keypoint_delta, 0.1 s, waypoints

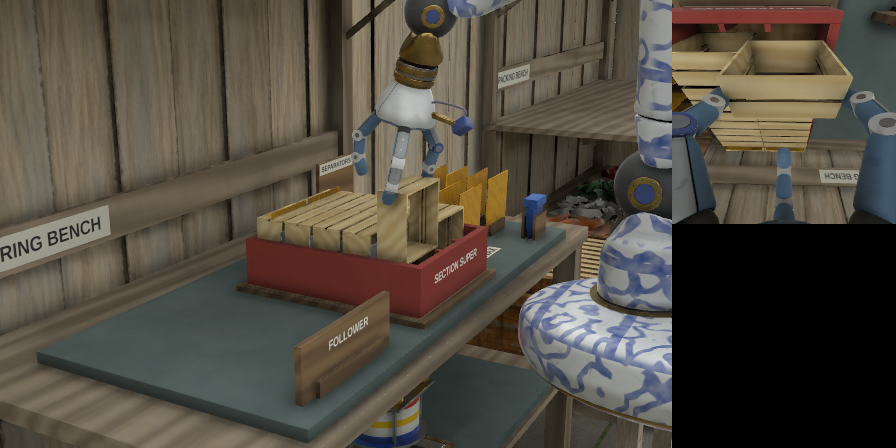R 74 302 1324, -22 96 16, -86 -12 -49, 105, tips 0 -68 146, 59 35 146, -38 22 146. Base. Camera 1373, 0 27 96, 100 1 0

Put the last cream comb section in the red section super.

R496516502486497491514501507t499512501i489485501m500500500 B500499500
